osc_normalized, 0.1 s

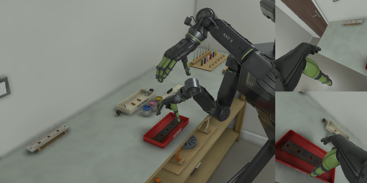R 422 -217 93, 1 -1 -100, 59 -81 2, 96, tips 15 -12 123, 24 106 124, 6 104 126, -10 40 66, -21 39 60. L 534 46 450, 0 0 -100, -100 0 0, 96, tips 15 12 123, 21 -106 124, 4 -106 125, -13 -107 122, -28 -104 102. Base. Camera 964 929 885, -28 -84 -46, -95 31 0

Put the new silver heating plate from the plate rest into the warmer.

[0.000, 0.000, 0.000, 0.000, 0.000, 0.000, -1.00, 0.000, 0.000, 0.000, 0.000, 0.000, 0.000, 0.000, 0.000, 0.000, 0.000, 0.000, 0.000, 0.000, 0.000, 0.000, -0.001, -0.002, 0.001, 0.000, 0.000, 0.000, -1.00, 0.000, 0.000, 0.000, 0.000, 0.000, 0.000, 0.000, 0.000, 0.000, 0.000, 0.000, 0.000, 0.000, 0.000, 0.000, 0.003, 0.003, -0.001]
